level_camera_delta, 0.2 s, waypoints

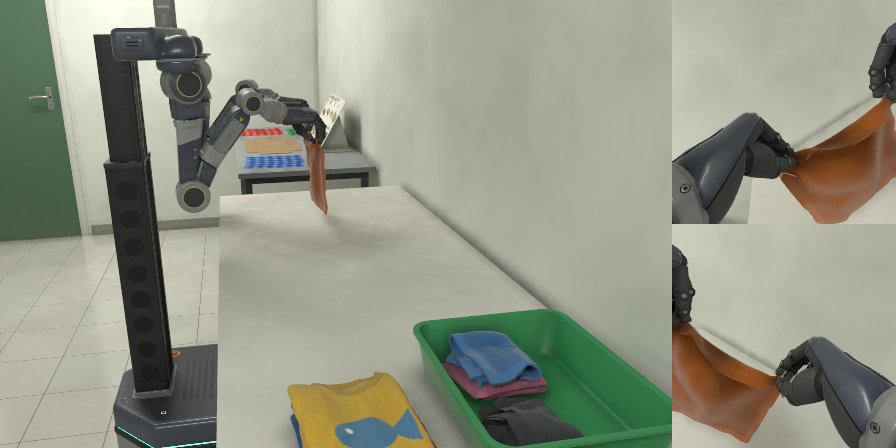R -67 287 1710, 39 87 32, 85 -47 23, 0, tips 14 43 122, 21 59 126, 4 57 126, -13 52 122, -28 53 109. L -99 283 1905, 47 87 -15, -88 47 -4, 0, tips 16 -37 126, 22 -50 126, 4 -50 126, -13 -47 122, -28 -49 110. Base. Camera 1377, 0 31 95, 100 1 0

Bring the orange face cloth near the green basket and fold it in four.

R500500501500500500499t503519492i498486495m501491496r500500500l500500500 L500500501t502469486i498515493m501508495r500500500l500500500 B500498500
